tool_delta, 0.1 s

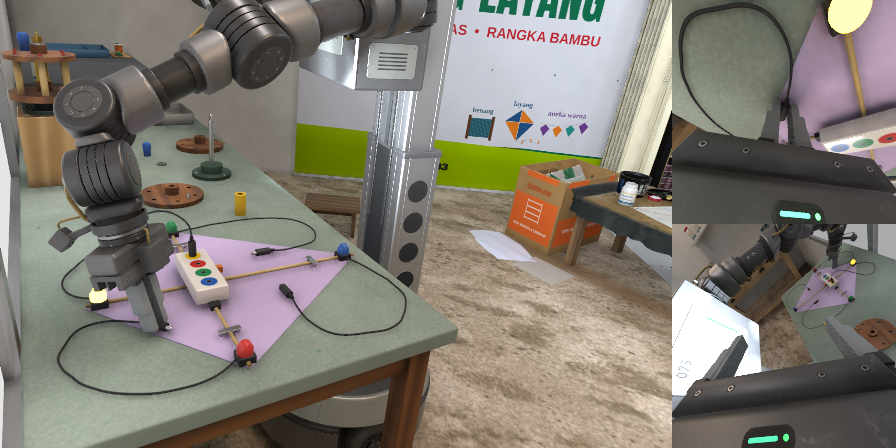R -233 2 1252, 43 41 -80, -87 41 -27, 110. L -219 416 580, 25 97 -7, 27 0 96, 12. Camera 431, 3 40 92, 100 -8 0

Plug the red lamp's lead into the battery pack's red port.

R500500500 L497501494500502500489
